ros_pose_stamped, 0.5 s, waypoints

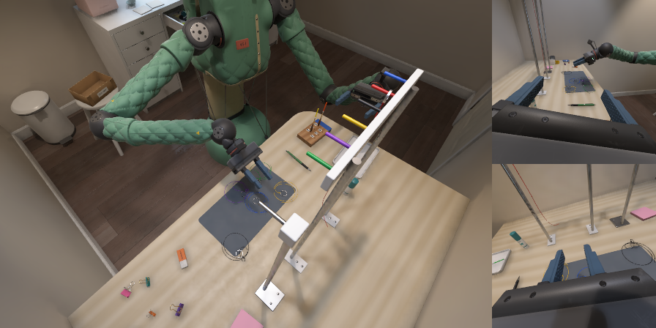R 793 -413 903, 91 13 -40, 14 -99 -1, 38. L 774 1 978, 7 -100 -7, -98 -5 -21, 110. Camera 1077 -687 1590, -45 32 -83, 58 81 0
right_pose: {position: {x: 0.7928, y: -0.4128, z: 0.9028}, orientation: {x: -0.835, y: -0.059, z: -0.546, w: 0.042}}
right_gripper: {position: 0.0378}
left_pose: {position: {x: 0.7738, y: 0.0013, z: 0.9783}, orientation: {x: 0.478, y: -0.554, z: 0.544, w: 0.409}}
left_gripper: {position: 0.1100}

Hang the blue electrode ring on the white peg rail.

right_pose: {position: {x: 0.7756, y: -0.4350, z: 0.8083}, orientation: {x: -0.880, y: -0.061, z: -0.469, w: 0.033}}
left_pose: {position: {x: 0.7740, y: 0.0011, z: 0.9782}, orientation: {x: 0.478, y: -0.554, z: 0.545, w: 0.409}}
